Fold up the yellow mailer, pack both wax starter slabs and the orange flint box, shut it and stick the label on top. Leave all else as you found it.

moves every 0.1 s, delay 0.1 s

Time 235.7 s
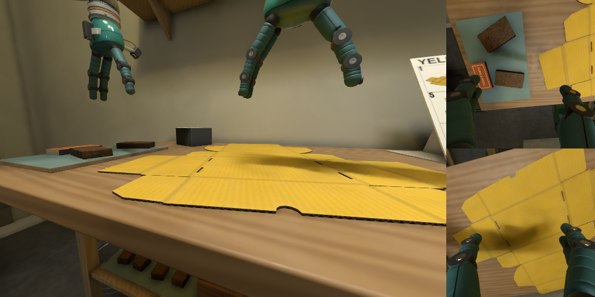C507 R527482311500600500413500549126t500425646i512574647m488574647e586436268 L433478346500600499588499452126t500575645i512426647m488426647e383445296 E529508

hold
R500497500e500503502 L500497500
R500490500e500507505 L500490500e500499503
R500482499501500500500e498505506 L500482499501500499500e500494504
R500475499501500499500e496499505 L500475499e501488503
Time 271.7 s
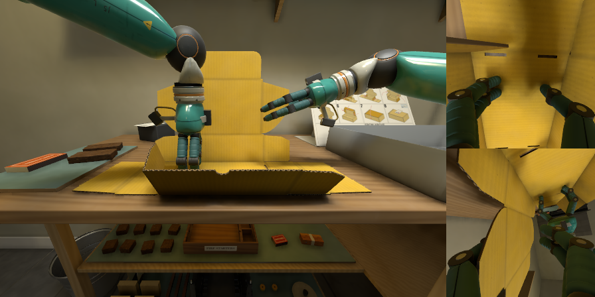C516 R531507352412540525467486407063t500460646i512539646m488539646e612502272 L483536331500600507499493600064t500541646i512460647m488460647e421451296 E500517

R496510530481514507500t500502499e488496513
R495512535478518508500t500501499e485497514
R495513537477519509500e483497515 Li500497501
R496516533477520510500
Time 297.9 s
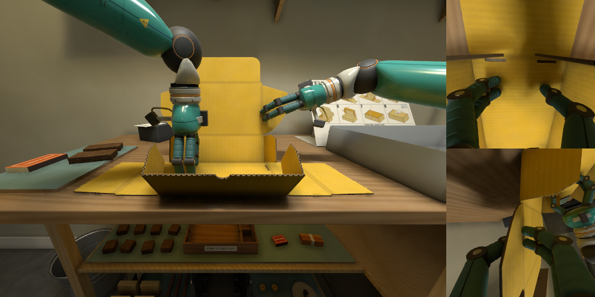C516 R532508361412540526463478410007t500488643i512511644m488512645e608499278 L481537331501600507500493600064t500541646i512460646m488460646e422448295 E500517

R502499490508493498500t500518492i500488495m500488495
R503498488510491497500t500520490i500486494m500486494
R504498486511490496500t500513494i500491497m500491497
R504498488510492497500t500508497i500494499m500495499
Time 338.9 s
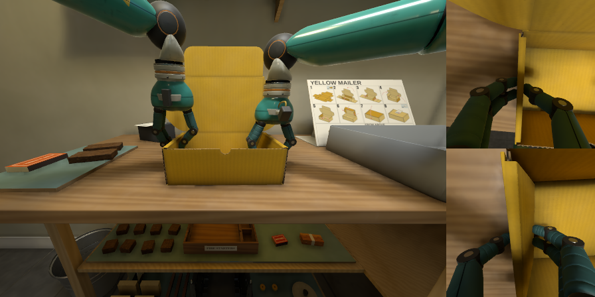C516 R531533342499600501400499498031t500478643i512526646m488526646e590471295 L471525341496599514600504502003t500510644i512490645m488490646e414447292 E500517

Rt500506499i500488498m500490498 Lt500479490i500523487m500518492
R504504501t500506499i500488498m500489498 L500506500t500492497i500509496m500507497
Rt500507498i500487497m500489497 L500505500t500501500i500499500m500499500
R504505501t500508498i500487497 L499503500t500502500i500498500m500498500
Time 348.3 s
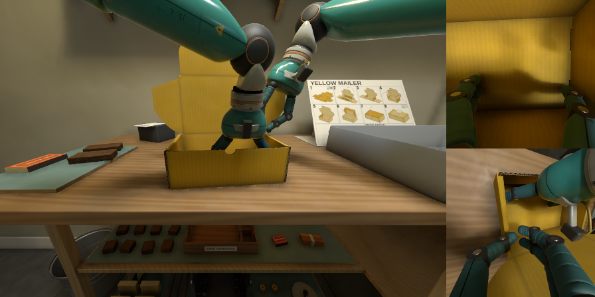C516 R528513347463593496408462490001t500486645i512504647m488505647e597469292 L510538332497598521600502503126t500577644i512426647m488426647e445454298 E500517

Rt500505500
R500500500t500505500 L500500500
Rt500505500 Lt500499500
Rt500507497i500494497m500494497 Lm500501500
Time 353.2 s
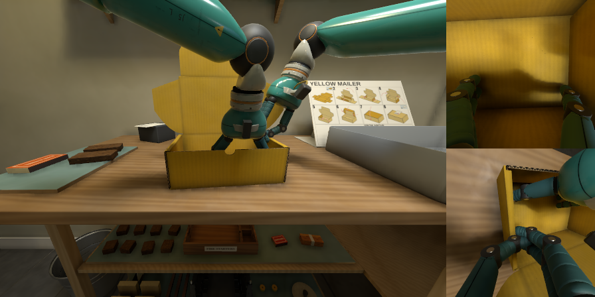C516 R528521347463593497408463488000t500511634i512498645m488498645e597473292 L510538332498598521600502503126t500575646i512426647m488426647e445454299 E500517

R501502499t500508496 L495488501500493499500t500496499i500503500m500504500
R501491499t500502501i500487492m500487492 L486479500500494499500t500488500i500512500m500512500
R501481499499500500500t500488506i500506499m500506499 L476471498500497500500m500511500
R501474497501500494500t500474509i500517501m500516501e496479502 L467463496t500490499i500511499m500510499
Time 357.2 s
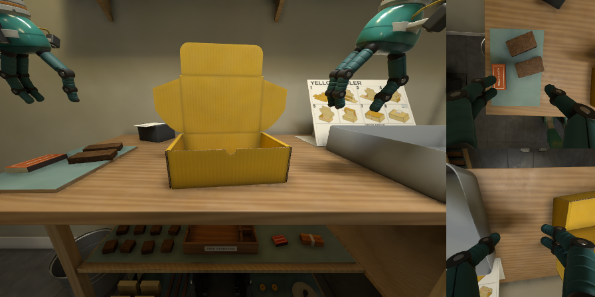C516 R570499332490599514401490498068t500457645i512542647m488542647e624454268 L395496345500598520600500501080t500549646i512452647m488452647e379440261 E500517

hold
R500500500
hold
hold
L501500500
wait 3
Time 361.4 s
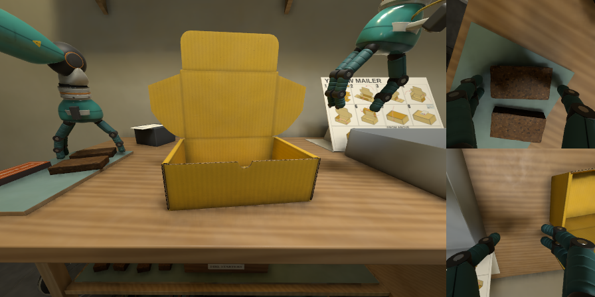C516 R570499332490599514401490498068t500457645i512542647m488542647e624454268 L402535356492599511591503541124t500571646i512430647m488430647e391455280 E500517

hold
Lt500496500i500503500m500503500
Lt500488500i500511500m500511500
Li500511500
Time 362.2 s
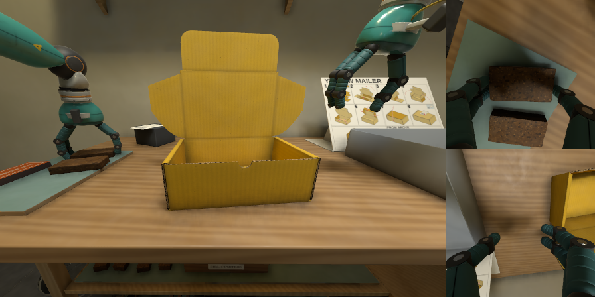C516 R570499332490599514401490498068t500457645i512542647m488542647e624454268 L402536356492599512591502541098t500560645i512445647m488445647e391455280 E500517

Li500505500m500503500
Lt500493502i500512500m500510501
Lt500487502i500515500m500514501
Lt500486502i500511501m500512501
Lt500482500i500514500m500514500
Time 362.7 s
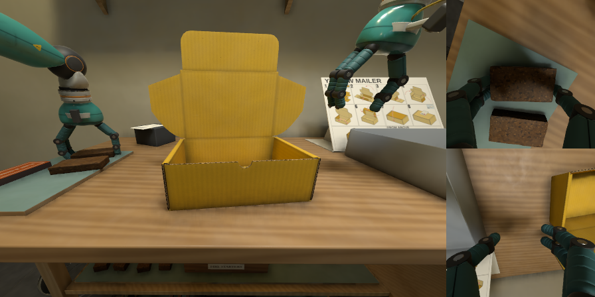C516 R570499332490599514401490498068t500457645i512542647m488542647e624454268 L402536356492599512591502541095t500559646i512447647m488447647e391455280 E500517

hold
hold
Lt500483501
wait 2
L500487501
L500471500
L501456500
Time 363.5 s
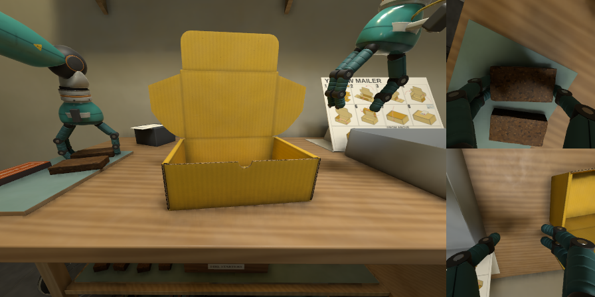C516 R570499332490599514401490498068t500457645i512542647m488542647e624454268 L402534356492599511591503541095t500559646i512447647m488447647e391454280 E500517

L502450497
L509450492500501500500
L518455483500503500500
L531467472500505501500e492477484
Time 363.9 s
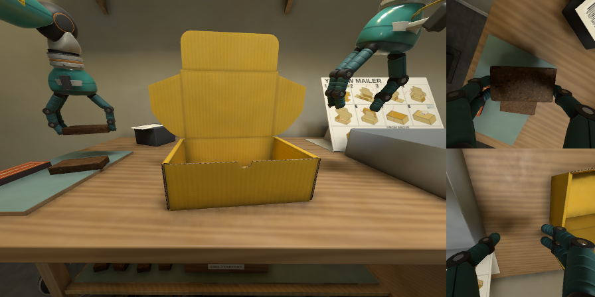C516 R570499332490599514401490498068t500457645i512542647m488542647e624454268 L403514355492599512591502540095t500559646i512447647m488447647e389446276 E500517

L541479462500506501500e492481483
L547489457500507500500e493486486
L549496456499507500500e496490490
L550494456500507500500
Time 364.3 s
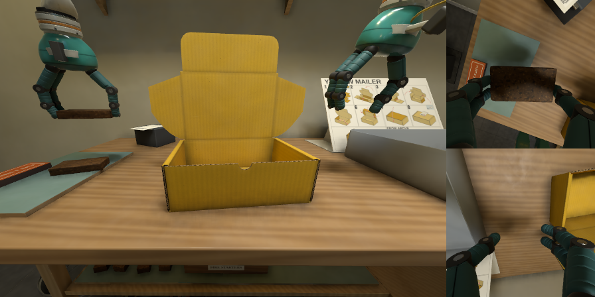C516 R570500332490599513401490498068t500457645i512542647m488542647e624454268 L423504338493599513595503531095t500559646i512447647m488447647e386437268 E500517

L550495456499508500500
L550495457499508499500
L551496458499507499500
L555498466500506500500e523488516
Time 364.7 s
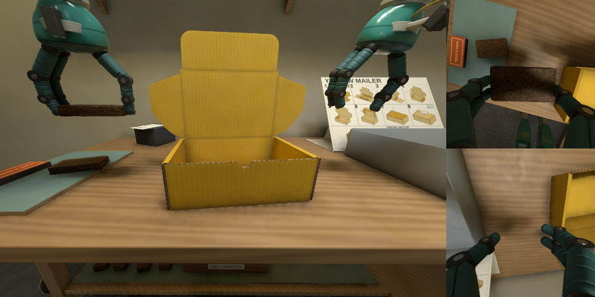C516 R570499332490599514401490498068t500457645i512542647m488542647e624454268 L442501321494599514598503521095t500559646i512447647m488447647e387434268 E500517

L559501476500505500500e537487525
L562504489499504500500e546491531
L562505501499502499500e552496532
L561508509e554501530
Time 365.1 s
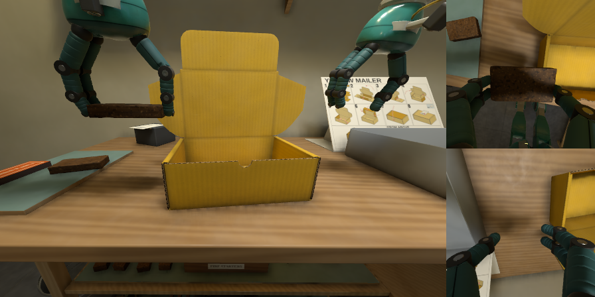C516 R570499332490599514401490498068t500457645i512542647m488542647e624454268 L467501311495599514599503514095t500559646i512447647m488447647e401429278 E500517

R500501500 L560509512e554505526
L560508513e555506521
L557508513e555508517
L546507511e544508510
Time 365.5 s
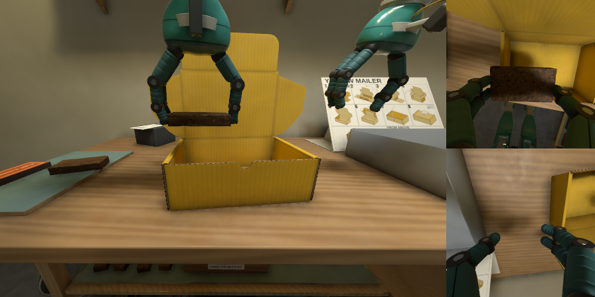C516 R570499332490599514400490498068t500457645i512542647m488542647e624454268 L496505317495599513599503513095t500559646i512447647m488447647e432432291 E500517

L533505508
L517502505
hold
hold
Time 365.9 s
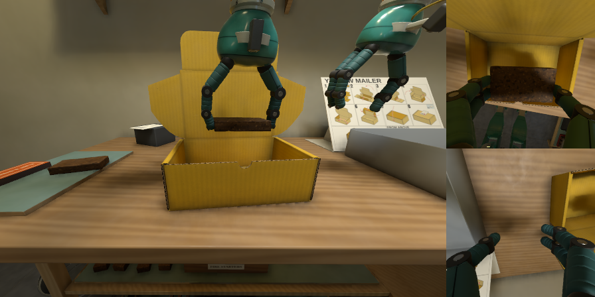C516 R570499332490599514401490498068t500457645i512542647m488542647e624454268 L508507320495599513599503513095t500559646i512447647m488447647e441434293 E500517

hold
hold
hold
L500512500
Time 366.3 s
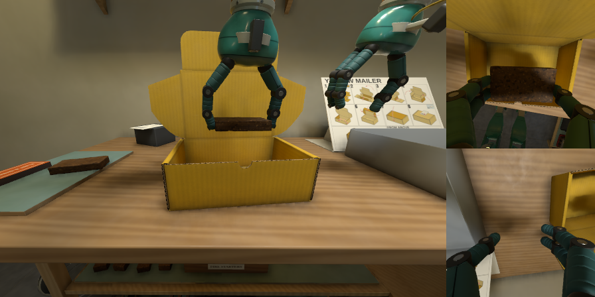C516 R570499332490599514401490498068t500457645i512542647m488542647e624454268 L508507320495599514599503513095t500559646i512447647m488447647e440434293 E500517

L500525500
L499535500
L499539500
L499539500
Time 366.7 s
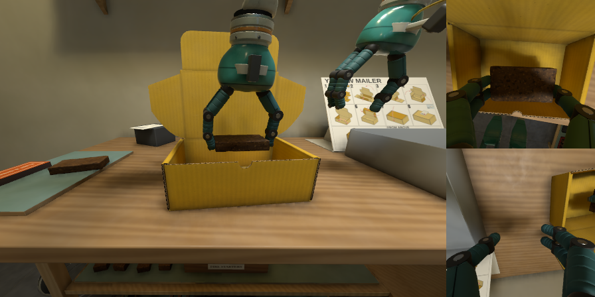C516 R570499332490599514401490498068t500457645i512542647m488542647e624454268 L508521320495599514599503513095t500559646i512447647m488447647e441441295 E500517

L499536500500501499500
L500527500
L500520500500500500500
L500515500e504505501
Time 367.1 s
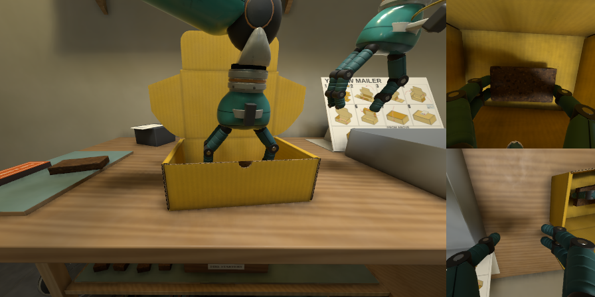C516 R570499332490599514401490498068t500457645i512542647m488542647e624454268 L508533320496599513599502513095t500559646i512447647m488447647e442448297 E500517

L500513500
L500507500
hold
hold
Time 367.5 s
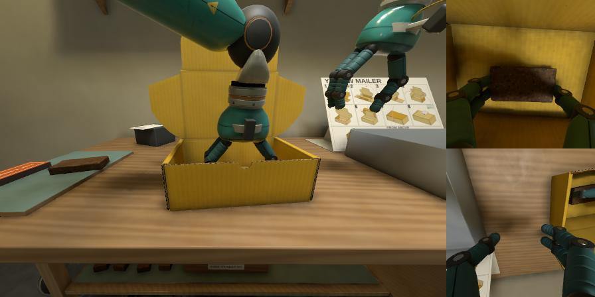C516 R570499332490599514401490498068t500457645i512542647m488542647e624454268 L508537320496599514599502513095t500559645i512447647m488447647e443449298 E500517

hold
Lt500492501i500507500m500507500
L500500500t500501500i500500501m500500501
Lt500501500i500498500m500498500
Lt500502500i500497500m500497500
Lt500503500i500497500m500497500
Lt500507500i500492500m500492500
Li500490500m500490500
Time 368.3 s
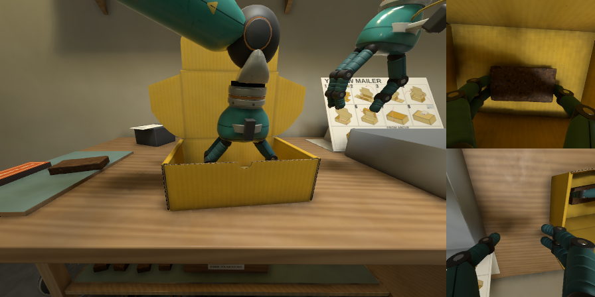C516 R570499332490599514401490498068t500457645i512542647m488542647e624454268 L508537320496599514599502513103t500563645i512443647m488444647e443449298 E500517

hold
Lt500501500
Lt500499500
hold
hold
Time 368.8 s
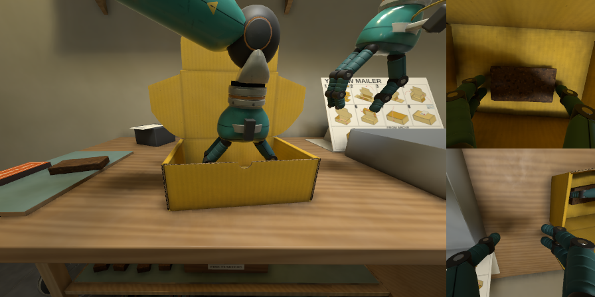C516 R570499332490599514401490498068t500457645i512542647m488542647e624454268 L508537320496599514599502513116t500567645i512434647m488435647e443449298 E500517

L500493500
L500482500
L500468500
L499458500
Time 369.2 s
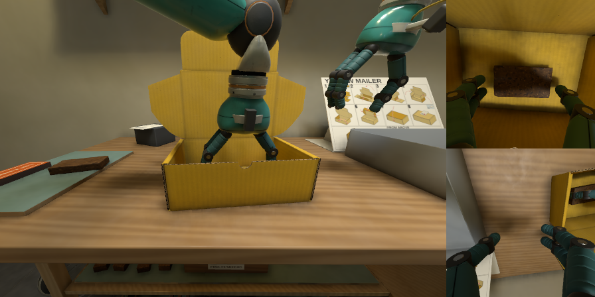C516 R570499332490599514401490498068t500457645i512542647m488542647e624454268 L508530320496599514599502513116t500567645i512434647m488435647e442445297 E500517

L499452499
L500450499
L500455500
L500465500
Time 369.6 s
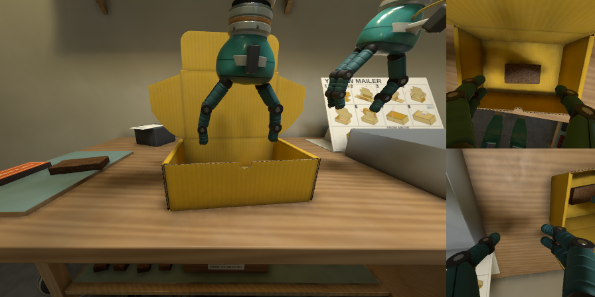C516 R570499332490599514401490498068t500457645i512542647m488542647e624454268 L508511320496599514599502513116t500567645i512434647m488435647e440437294 E500517

L493477498e494486495
L481489496e483490494
L466495493e468493493
L452497490e454494489
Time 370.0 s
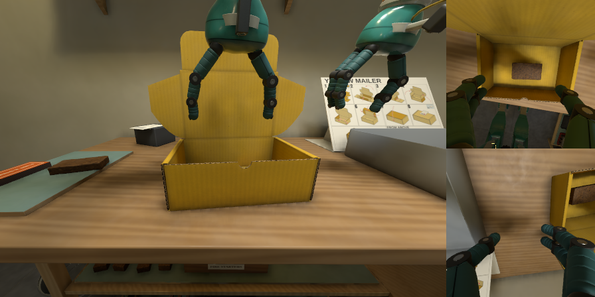C516 R570499332490599514401490498068t500457645i512542647m488542647e624454268 L502503318496599514599502513116t500567645i512434647m488435647e436431291 E500517

L443496487e445496484
L439496486e442497478
L438496487499501501500e442499473
L438497489499504501500e444503469
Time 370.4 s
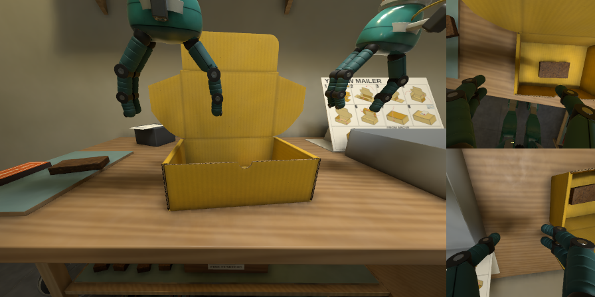C516 R570499332490599514401490498068t500457645i512542647m488542647e624454268 L478501312497599514599502513116t500567645i512434647m488435647e413429284 E500517

L439498495499509501500t500491501i500507500m500507500e447507466
L439501504499516501500t500487501i500511500m500511500e452511465
L442503513499524501500t500489500i500511500m500511500
L448503521500530501500t500493500i500511500m500511500
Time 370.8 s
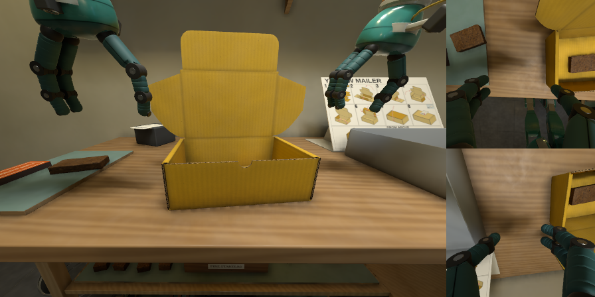C516 R570499332490599514401490498068t500457645i512542647m488542647e624454268 L448501313500599514599502489095t500556646i512444647m488444647e386434266 E500517

L450506526500534501500i500504500m500504500
L450505528499536500500t500496500i500504500m500504500
L450506528499537500500t500501500i500500499m500500499
L450506529500538500500t500501500i500505500m500505500
